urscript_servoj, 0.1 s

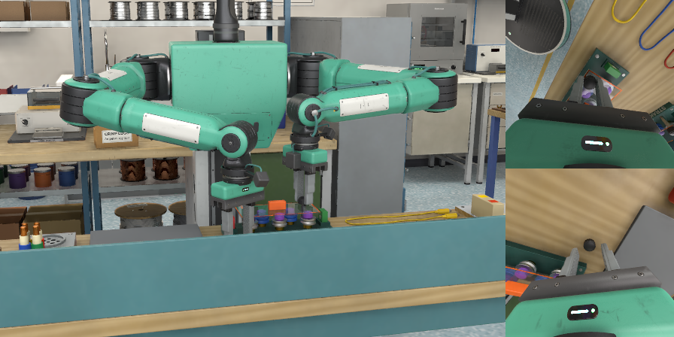R joints 89 20 -99 83 -90 80 -150, 638 -46 40, 0 0 -100, 56 -83 0, 44. L joints 89 39 -95 118 87 -86 -165, 491 131 76, 0 0 -100, 89 45 0, 24. Torso joints 642. Base. Camera 1965 -222 500, -96 15 -23, 15 99 0
servoj([1.5534, 0.3412, -1.7278, 1.4512, -1.5681, 1.4026, -2.6215]) # right
rq_move(153) # right
servoj([1.5558, 0.6877, -1.6523, 2.0531, 1.5140, -1.4927, -2.8740]) # left
rq_move(199) # left
set_torso([0.642])
set_base([0.000, 0.000, 0.0000])

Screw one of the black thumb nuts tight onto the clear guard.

servoj([1.5583, 0.6858, -1.6552, 2.0579, 1.5045, -1.4961, -2.8666]) # left
rq_move(165) # left
set_base([0.000, 0.000, 0.0004])
